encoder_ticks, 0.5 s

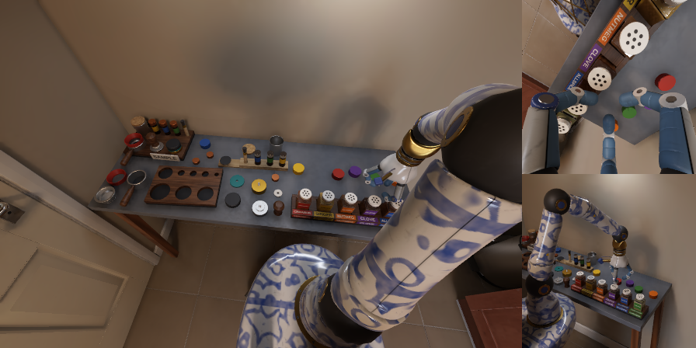R joints 22 13 -6 117 2 50 -38, 402 -176 952, 1 0 -100, 99 16 1, 33, tips 0 -25 134, 21 12 132, -21 12 132. Torso joints 504. Base. Camera 11 160 1518, 58 7 -81, 11 -99 0
2301,2201,1984,3375,2068,2613,1614,33,0,-25,134,21,12,132,-21,12,132,504,0,0,2048

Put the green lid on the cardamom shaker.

2361,2469,2073,3090,2027,2629,1203,56,0,-35,137,32,18,137,-32,18,137,504,0,0,2048
